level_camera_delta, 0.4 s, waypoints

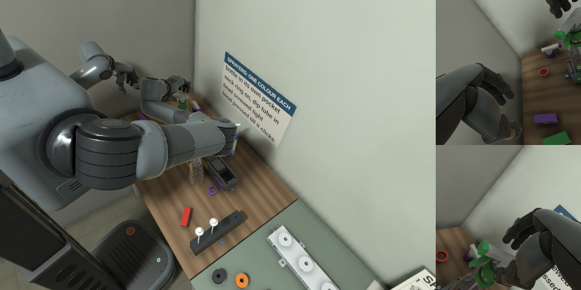R -111 668 833, 21 92 32, 41 -38 83, 42, tips 17 17 124, 26 76 125, 6 76 125, -15 76 121. L -323 666 851, 0 100 1, -49 1 -87, 39, tips 17 -19 123, 26 -75 125, 6 -74 125, -15 -75 121. Base. Camera 907, 7 77 64, 100 -9 0

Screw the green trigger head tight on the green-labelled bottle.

R487500538506491502501t500500500i500500500m500500500r500500500 L500500500500500500501t500500500i500500500m500500500r500500500 B500500500
